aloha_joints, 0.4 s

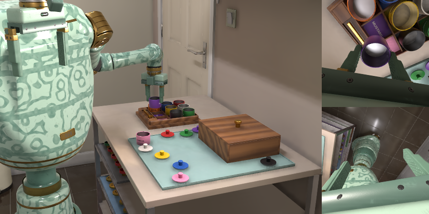R joints 129 53 -89 117 -106 133 -160, 344 -225 480, 0 0 -100, 0 -100 0, 110. L joints -47 28 74 93 97 -117 -99, -9 665 108, 2 -1 -100, 99 15 2, 55. Torso joints 396. Base. Camera 1042 -780 670, -55 77 -32, 82 57 -1
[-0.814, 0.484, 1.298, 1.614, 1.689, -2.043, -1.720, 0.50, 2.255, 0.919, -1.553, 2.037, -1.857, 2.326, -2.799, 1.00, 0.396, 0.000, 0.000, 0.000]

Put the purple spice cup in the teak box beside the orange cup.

[-0.776, 0.507, 1.304, 1.550, 1.659, -2.045, -1.761, 0.45, 2.259, 0.915, -1.553, 2.034, -1.857, 2.329, -2.801, 1.00, 0.395, 0.000, 0.000, 0.000]
